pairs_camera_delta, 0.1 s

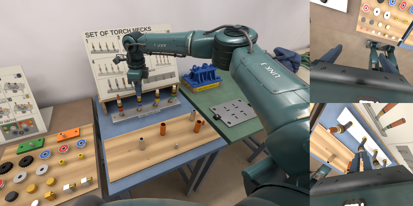R -70 -49 601, 1 76 65, 13 -65 75, 11. L -448 168 183, 0 76 65, 91 -27 31, 110. Base. Head -24 41. Camera 1314, 0 -76 -66

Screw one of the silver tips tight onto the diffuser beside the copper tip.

R: position x=-1 y=-1 z=-1 rotation rx=+0.5 ry=+0.0 rz=+0.0 grip=+14 | L: position x=+0 y=+0 z=+0 | base forward=+0 left=+0 turn_left=+0.0
